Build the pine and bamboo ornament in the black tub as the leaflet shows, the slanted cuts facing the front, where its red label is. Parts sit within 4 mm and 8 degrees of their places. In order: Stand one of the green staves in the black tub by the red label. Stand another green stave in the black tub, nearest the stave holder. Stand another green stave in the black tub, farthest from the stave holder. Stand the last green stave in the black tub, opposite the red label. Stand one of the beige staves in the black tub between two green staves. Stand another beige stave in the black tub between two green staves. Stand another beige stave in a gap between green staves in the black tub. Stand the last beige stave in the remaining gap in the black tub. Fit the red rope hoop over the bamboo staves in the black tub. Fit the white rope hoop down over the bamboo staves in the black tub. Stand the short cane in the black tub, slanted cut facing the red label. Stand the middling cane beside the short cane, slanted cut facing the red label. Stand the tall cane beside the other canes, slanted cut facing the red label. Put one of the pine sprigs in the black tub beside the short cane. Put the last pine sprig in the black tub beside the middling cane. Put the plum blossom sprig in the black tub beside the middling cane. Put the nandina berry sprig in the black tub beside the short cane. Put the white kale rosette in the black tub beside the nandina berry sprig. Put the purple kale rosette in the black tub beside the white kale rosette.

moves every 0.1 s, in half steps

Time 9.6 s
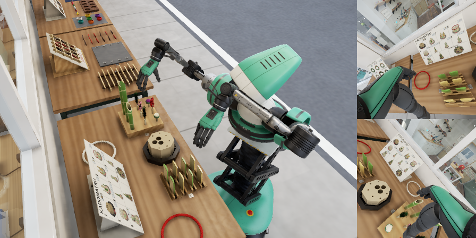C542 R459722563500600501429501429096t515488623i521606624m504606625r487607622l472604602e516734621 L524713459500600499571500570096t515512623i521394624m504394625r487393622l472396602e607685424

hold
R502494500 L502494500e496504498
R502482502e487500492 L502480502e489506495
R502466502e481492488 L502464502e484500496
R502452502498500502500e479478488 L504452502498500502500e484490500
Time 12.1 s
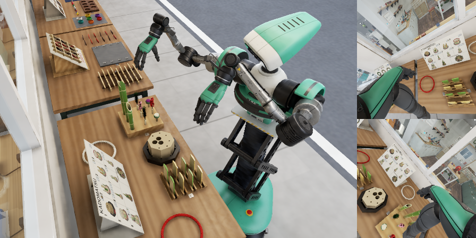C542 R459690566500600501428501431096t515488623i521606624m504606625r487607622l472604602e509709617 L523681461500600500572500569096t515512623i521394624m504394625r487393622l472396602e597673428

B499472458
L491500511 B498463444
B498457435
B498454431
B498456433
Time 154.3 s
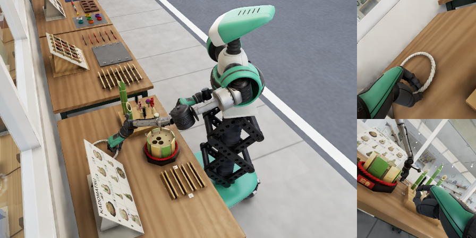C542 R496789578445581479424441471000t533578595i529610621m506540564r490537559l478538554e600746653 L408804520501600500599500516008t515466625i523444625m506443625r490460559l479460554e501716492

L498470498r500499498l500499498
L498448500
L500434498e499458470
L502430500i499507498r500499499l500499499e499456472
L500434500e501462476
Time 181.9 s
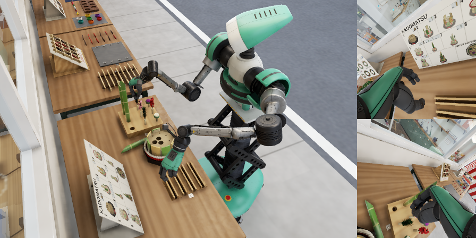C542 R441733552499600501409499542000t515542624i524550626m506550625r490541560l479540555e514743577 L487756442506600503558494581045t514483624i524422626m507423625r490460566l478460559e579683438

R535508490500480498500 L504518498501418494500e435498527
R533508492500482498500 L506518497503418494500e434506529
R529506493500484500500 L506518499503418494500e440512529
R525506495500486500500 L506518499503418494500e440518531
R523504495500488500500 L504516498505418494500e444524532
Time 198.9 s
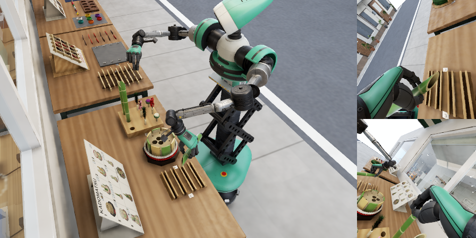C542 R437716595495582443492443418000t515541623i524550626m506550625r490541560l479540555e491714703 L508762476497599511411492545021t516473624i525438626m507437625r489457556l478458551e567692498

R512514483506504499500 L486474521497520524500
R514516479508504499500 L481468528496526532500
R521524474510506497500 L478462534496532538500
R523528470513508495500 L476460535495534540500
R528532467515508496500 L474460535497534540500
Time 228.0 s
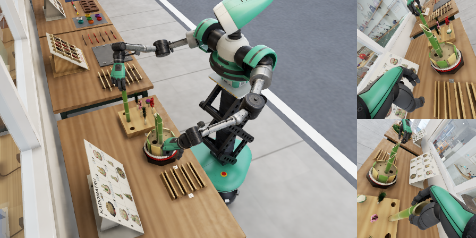C542 R419734574500600501498501400022t515525624i524560625m506562626r490541566l478539560e470716653 L491747461499600500585501448037t515479624i524427625m507428625r490460566l479461560e578701493

Rt502521494i499491497m500493496r500500497
Rt502519495l501501497
Rt501518495i498490497m500491496r500500497
Rt501518495m500490496r500500497l500500498
Rt501519495i498490497l500500498
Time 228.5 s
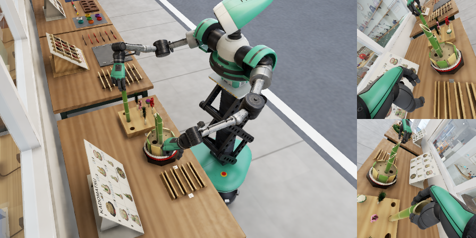C542 R419735574500600501498501400018t515528624i524559626m506563625r490541561l479540556e470716653 L491747461499600500585501448037t515479624i524427625m507428625r490460566l479461560e578701493

Rt502520494r500500497l500500498
R500496500i498490496l500501498
R500482500i497489496r500501497l500501498
R500464500t502521493m499489495l500501498
R500442500r500501498l500501498
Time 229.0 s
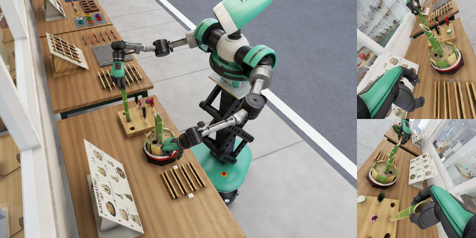C542 R419731574500600501498501400018t515528624i524559625m506562625r490541558l478541552e470714652 L491747461499600500585501448037t515479624i524427625m507428625r490460566l479461560e578701493

R502426500
R502412500
R502408502r500501499
R500416500
R500432500
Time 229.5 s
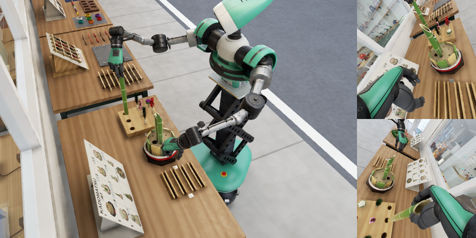C542 R419710574500600501498501400018t515528624i524560626m505562625r490542556l478542551e467704647 L491747461499600500585501448037t515479624i524427625m507428625r490460566l479461560e578701493

R500454500
R502470500
R502486500
R500494502
hold
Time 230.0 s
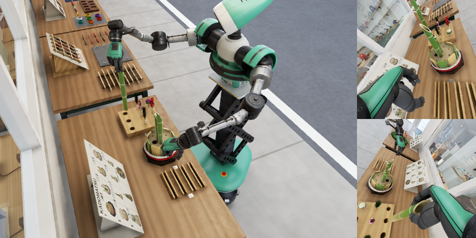C542 R419703573500600501498501400018t515528624i524560626m505562625r490543556l478542551e467699645 L491747461499600500585501448037t515479624i524427625m507428625r490460566l479461560e578701493

hold
R512496483500506500500
R524494463500514500500
R539490438502524500500
R551486421502532500500
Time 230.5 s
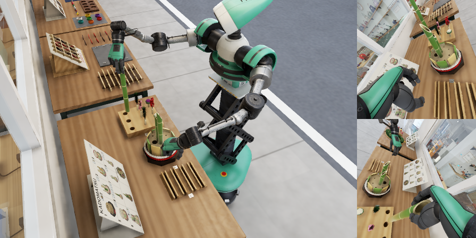C542 R423703567500600501489501401018t515528624i524560626m505562625r490543556l478542551e467700643 L491747461499600500585501448037t515479624i524427625m507428625r490460566l479461560e578701493

R561484410500536502500
R561484408498536502500
R561484406498536500500
R561486406500538500500e517480442
R563490407500538500500e519474438
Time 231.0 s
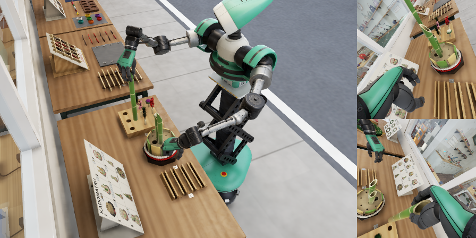C542 R438699543500600501458501409018t515528624i524560626m505562625r490543556l478542551e470698629 L491747461499600500585501448037t515479624i524427625m507428625r490460566l479461560e578701493

R565494407498538500500
R567502409498538500500
R566510413500538500500
R563520425500534502500
R558526436500530502500
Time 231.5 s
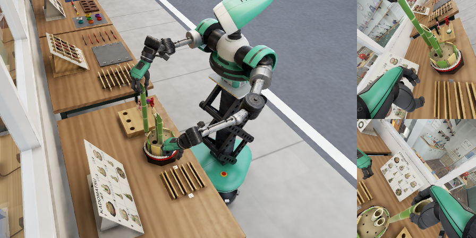C542 R453700522500600501433501426018t515528624i524560626m505562625r490543556l478542551e479693612 L491747461499600500585501448037t515479624i524427625m507428625r490460566l479461560e578701493

R541522456498522502500
R525512473498514500500
R509506489
R504500498500502500500
R500500502
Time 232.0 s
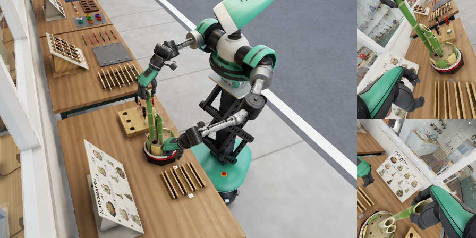C542 R461704514499600500423499436018t515528624i524560626m505562625r490543556l478542551e483693606 L491747461499600500585501448037t515479624i524427625m507428625r490460566l479461560e578701493

hold
hold
hold
hold
hold
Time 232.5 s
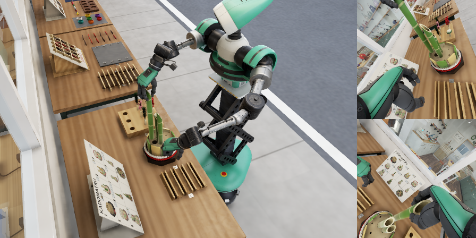C542 R461704514499600500423499436018t515528624i524560626m505562625r490543556l478542551e483693606 L491747461499600500585501448037t515479624i524427625m507428625r490460566l479461560e578701493

R508508503500498500500
R515518506498498498500
R515524506498498498500
R509524505498498498500
R504522502t501521494m500490496
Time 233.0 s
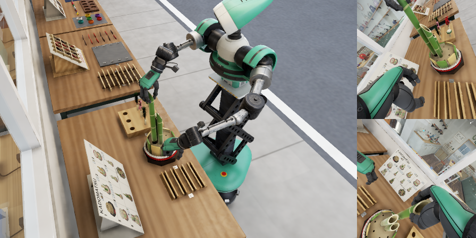C542 R463708514500600499424499435018t515528624i524560626m505562625r490543556l478542551e482698608 L491747461499600500585501448037t515479624i524427625m507428625r490460566l479461560e578701493

R502518500
R502508500
R502502500
hold
hold
R502504500
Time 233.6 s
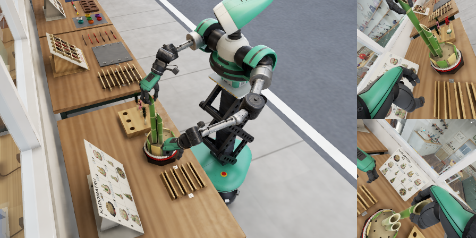C542 R464711514501600499424500435018t515528624i524559626m505563625r490543556l478542551e482700608 L491747461499600500585501448037t515479624i524427625m507428625r490460566l479461560e578701493

R502510500500498502500
R500512500
R500512500
R500514502
R500518502
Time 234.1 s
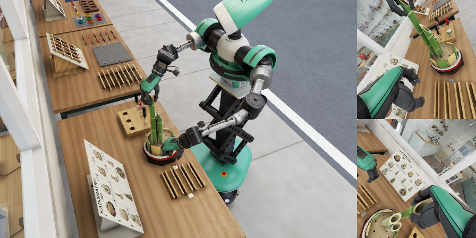C542 R464713514500600498425498434018t515528624i524559626m505563625r490543556l478542551e482701609 L491747461499600500585501448037t515479624i524427625m507428625r490460566l479461560e578701493

hold
R498516498502500498500
hold
Rt502521493i499492497
R500506502
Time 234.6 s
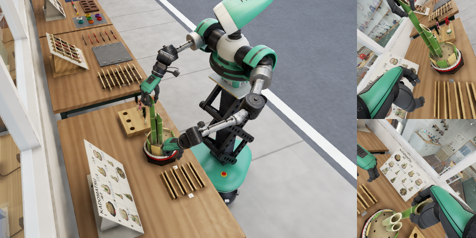C542 R464714514500600498425499434017t514528624i524558625m505563625r490543556l478542551e482702609 L491747461499600500585501448037t515479624i524427625m507428625r490460566l479461560e578701493

R500498502
R498486500
R498474498
R498466498
R494466497
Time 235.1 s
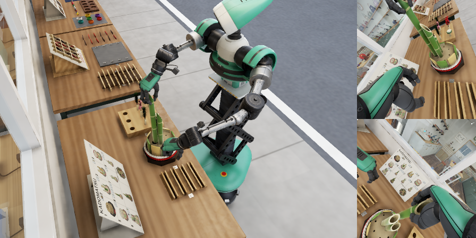C542 R463711514500600499425499434017t515528624i524558625m506563625r490543556l478542551e482699608 L491747461499600500585501448037t515479624i524427625m507428625r490460566l479461560e578701493

R488468497
R488472497
R490480497
R496488498
hold
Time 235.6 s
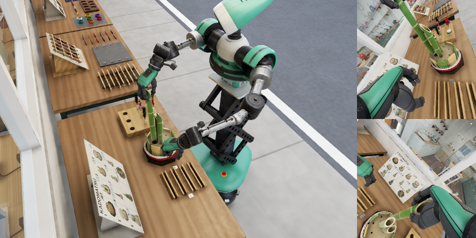C542 R461704513500600499425500434017t515528624i524558625m506563625r490543556l478542551e483694606 L491747461499600500585501448037t515479624i524427625m507428625r490460566l479461560e578701493

hold
hold
hold
Rt503521493m500488495
hold
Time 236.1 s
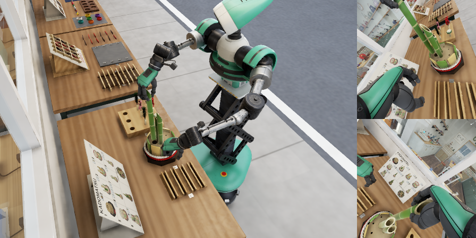C542 R461704513500600499425499434017t515528624i524558625m506563625r490543556l478542551e483694606 L491747461499600500585501448037t515479624i524427625m507428625r490460566l479461560e578701493

hold
R506510503500498502500
R513522506502496504500
R515530506502496504500e490518513
R513528506
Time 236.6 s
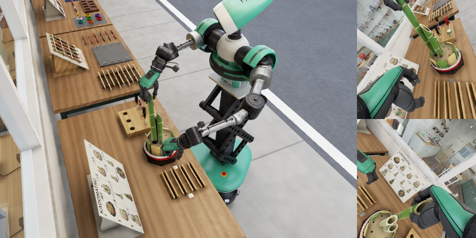C542 R463708514498600499426498433017t516528624i524558625m506563625r490543556l478542551e482697607 L491747461499600500585501448037t515479624i524427625m507428625r490460566l479461560e578701493

R506526503
R504522500502498500500
hold
R500502500500500500500
hold
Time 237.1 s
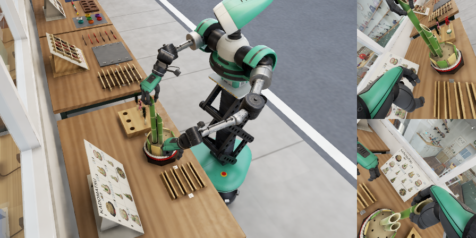C542 R464712514498600500427498432017t516528624i524558625m506563625r490543556l478542551e482700609 L491747461499600500585501448037t515479624i524427625m507428625r490460566l479461560e578701493

hold
R500504502498498500500
R500510502
R500512502498498500500
R500512500
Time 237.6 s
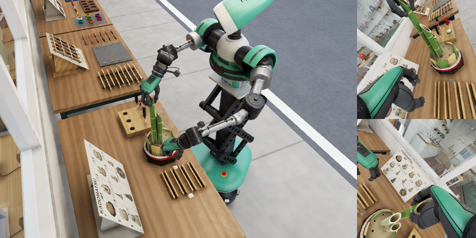C542 R464714514498600499427497431017t516529624i524558625m506563625r490543556l478542551e481701610 L491747461499600500585501448037t515479624i524427625m507428625r490460566l479461560e578701493

R500514500t500520493
R500518500
hold
hold
hold
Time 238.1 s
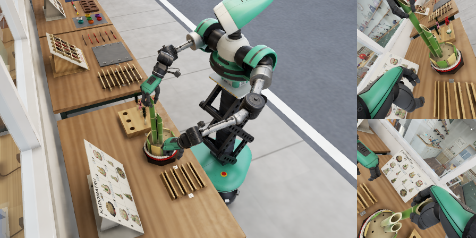C542 R464715514497600498428497431016t515529623i524557625m506563625r490543556l478542551e481702610 L491747461499600500585501448037t515479624i524427625m507428625r490460566l479461560e578701493

hold
R500500500
R500488500
R498476498
R498468498i498494498m500487494
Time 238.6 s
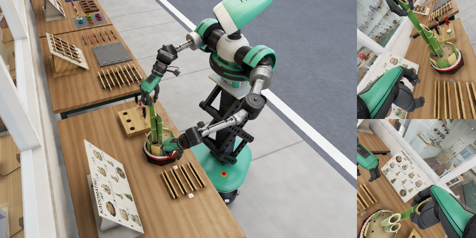C542 R464713514498600498427497431016t515529623i524557625m506564626r490543556l478542551e481701609 L491747461499600500585501448037t515479624i524427625m507428625r490460566l479461560e578701493

R494466497
R490466497
R488470497
R490480497
R494488497
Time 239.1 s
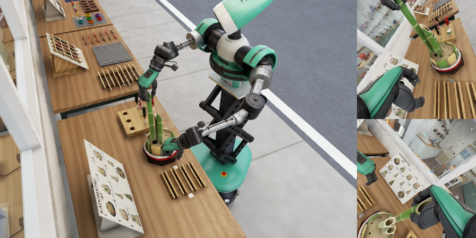C542 R461705513498600499427497431016t515529623i524557625m506564625r490543556l478542551e482696607 L491747461499600500585501448037t515479624i524427625m507428625r490460566l479461560e578701493

hold
hold
hold
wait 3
R502504500498492502500
R504508500496486502500
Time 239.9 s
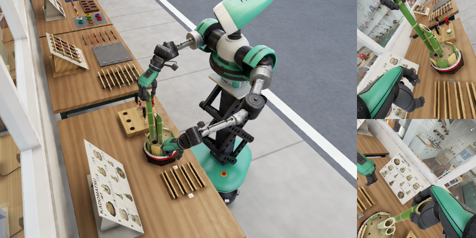C542 R461705513497600498429497430016t515529623i523557625m506564625r490543556l478542551e482696607 L491747461499600500585501448037t515479624i524427625m507428625r490460566l479461560e578701493

hold
R502500502
hold
hold
hold
hold
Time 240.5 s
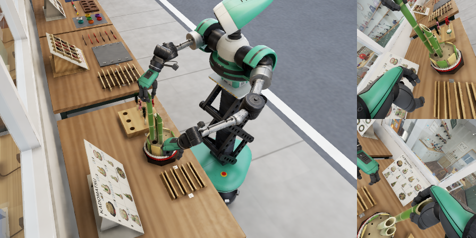C542 R462706513497600496432496427016t515529623i523557625m506564625r490543556l478542551e481697609 L491747461499600500585501448037t515479624i524427625m507428625r490460566l479461560e578701493

hold
R508508503500496502500
R513518506500492502500t502520494i499494498m500486493
R515524508500492500500
R511524507
R508524503500498500500
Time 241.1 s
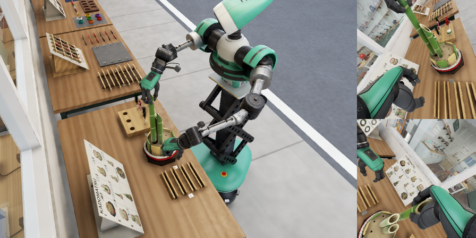C542 R464711514497600496435495424016t516529624i524557625m507563625r490543556l478542551e480702611 L491747461499600500585501448037t515479624i524427625m507428625r490460566l479461560e578701493

R502518500
R500510500
hold
hold
hold
R500504502502496498500
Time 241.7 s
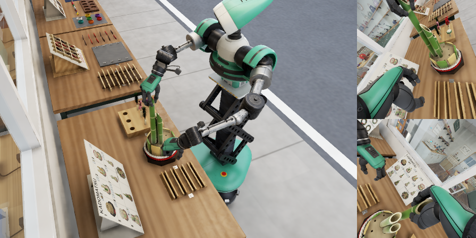C542 R465713514497600496435495424016t516529624i524557625m507563625r490543556l478542551e480703611 L491747461499600500585501448037t515479624i524427625m507428625r490460566l479461560e578701493

R500510502502494496500
R500512502502494498500
R500512500500498500500
R500512500
R500512500
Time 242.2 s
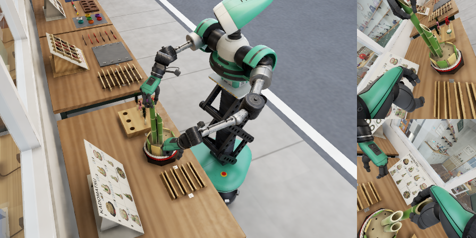C542 R465716514498600497438497422016t516529624i524557625m507563625r490543556l478542551e480705612 L491747461499600500585501448037t515479624i524427625m507428625r490460566l479461560e578701493

hold
R500502500i499495499
hold
hold
R502512500
R502524500
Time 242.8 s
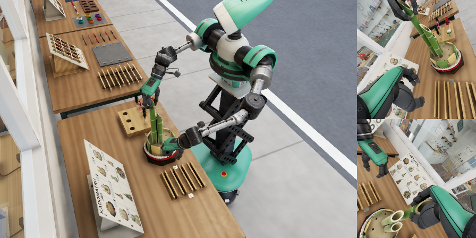C542 R465718514498600497438497422016t516529624i524557625m507563625r490543556l478542551e480706612 L491747461499600500585501448037t515479624i524427625m507428625r490460566l479461560e578701493

R500532502
R500534502e497512510
R500534500
R500532500
R500530502
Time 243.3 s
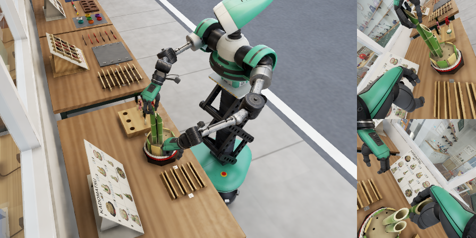C542 R465727514498600497438497422016t516529624i524557625m507563625r490543556l478542551e480710614 L491747461499600500585501448037t515479624i524427625m507428625r490460566l479461560e578701493

R500522500
R500512500
R502504500
hold
hold
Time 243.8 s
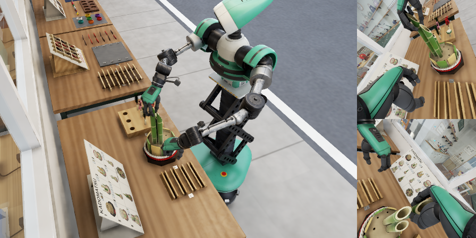C542 R465730514498600497438496422016t516529624i524557625m507563625r490543556l478542551e480711615 L491747461499600500585501448037t515479624i524427625m507428625r490460566l479461560e578701493

Rt500515496i499496499m499489496
Rt500505499i500499500m500496499
Rt500499500i500501500m500501500
Rt500499500i500502500m500501500
Rt500499500i500502500m500502500
Rt500498500i500503500m500502500
Rt500495500i500507500m500505500r500499501l500499501
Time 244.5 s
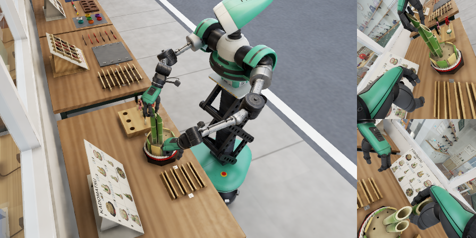C542 R465730514498600497438497422021t516527624i524559626m507566626r490543556l478542551e480712615 L491747461499600500585501448037t515479624i524427625m507428625r490460566l479461560e578701493

Rt500492500i500512500m500507500r500497503l500500503
Rt499496500m500505500r500498506l501498505
Ri499506500l501499503
Rr500500503l501498503
Rr500500502l501499503
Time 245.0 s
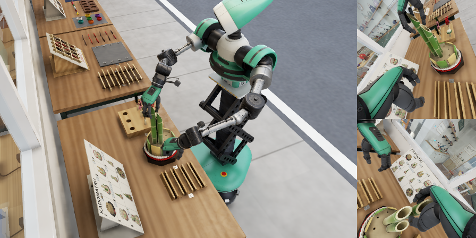C542 R465730514498600497438497422037t515521624i524572626m507573625r490540562l479540556e480712615 L491747461499600500585501448037t515479624i524427625m507428625r490460566l479461560e578701493

Rr500500502
Rr500500502l500500502
Rr500500502
R500496500r500500502l500500501
R500480500
R500462500
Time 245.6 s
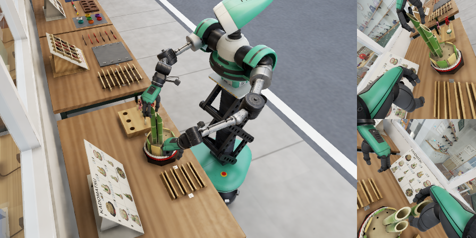C542 R465728514498600497438497422037t515521624i523572626m507573625r490540566l479539559e480711615 L491747461499600500585501448037t515479624i524427625m507428625r490460566l479461560e578701493

R500440500
R500428502
R502424502
R502430500
R500444500
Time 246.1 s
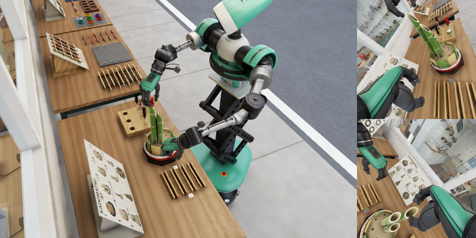C542 R464710514498600497438497422037t515521624i523572626m507573625r490540566l479539559e480702611 L491747461499600500585501448037t515479624i524427625m507428625r490460566l479461560e578701493

R500464500
R500484500
hold
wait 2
Rt500497501i500505501m499496498
Rt500487502i498516502m498483487
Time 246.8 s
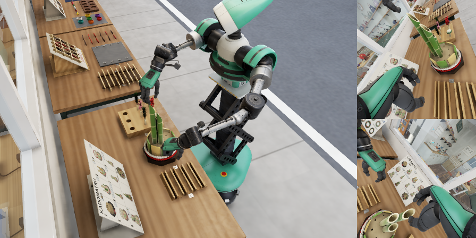C542 R464707514498600497438497422038t515520624i523573626m507572625r490540566l479539559e481699610 L491747461499600500585501448037t515479624i524427625m507428625r490460566l479461560e578701493

Rt500476501i496526500m499473469
Rt500473498i494526497m500477461
Rt500481497i493516496m501489468
hold
Rt500496499i498502499m501499494
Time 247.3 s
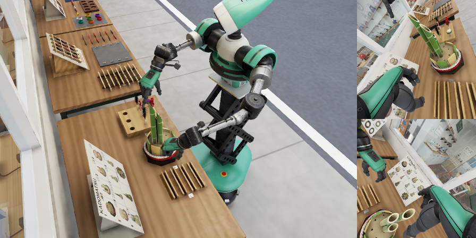C542 R464707514498600497438497422070t515489623i515605624m506543579r490540566l479539559e481699610 L491747461499600500585501448037t515479624i524427625m507428625r490460566l479461560e578701493

Rm500501496
R500500504t500502501i500497501
R494506517500502500500t500508501i500492501 L504504502500496500500
R486514537500506500500t500512501i500488501 L507510507500494500500
R475526562502510500500t500513501i500491500e472528551 L511516509500490498500e531502489
